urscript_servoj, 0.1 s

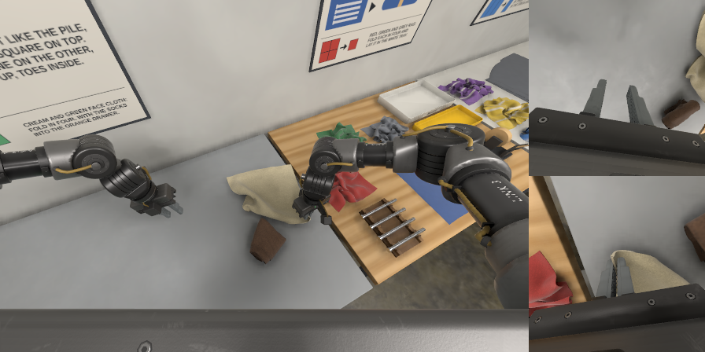R joints 71 19 -105 91 -68 -19 130, 462 -146 855, 0 0 -100, -51 86 0, 4. L joints 75 52 -105 109 -54 -11 -28, 442 291 915, 4 -25 -97, 18 -95 25, 33. Torso joints 874. Base. Head 0 54. Camera 123 0 1559, 58 0 -81, 0 -100 0
servoj([1.2307, 0.3358, -1.8409, 1.5896, -1.1933, -0.3238, 2.2727]) # right
rq_move(245) # right
servoj([1.3036, 0.9147, -1.8262, 1.9022, -0.9404, -0.1847, -0.4950]) # left
rq_move(178) # left
set_torso([0.874])
set_base([0.000, 0.000, 0.0000])
set_head([0.0011, 0.9497])

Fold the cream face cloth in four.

servoj([1.2313, 0.2815, -1.8373, 1.5406, -1.2003, -0.3110, 2.2468]) # right
rq_move(255) # right
set_base([0.000, 0.000, -0.0374])
set_head([0.0021, 0.9490])
